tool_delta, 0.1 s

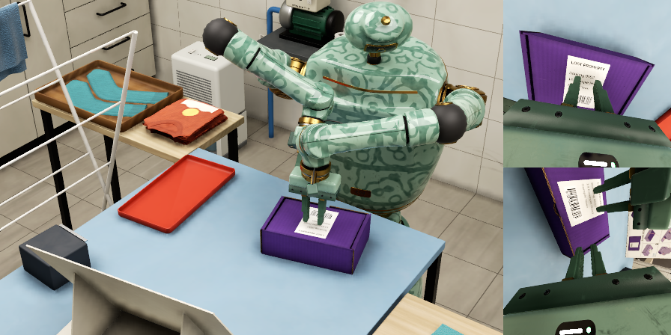R 88 1057 1593, -27 71 -65, -25 -70 -66, 14. L 119 1087 1475, -2 100 -1, -93 -1 37, 25. Base. Camera 1186, -1 54 84, 100 2 0

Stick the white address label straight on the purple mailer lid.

R452509485525499500500 L493500514500500500500 B500500500
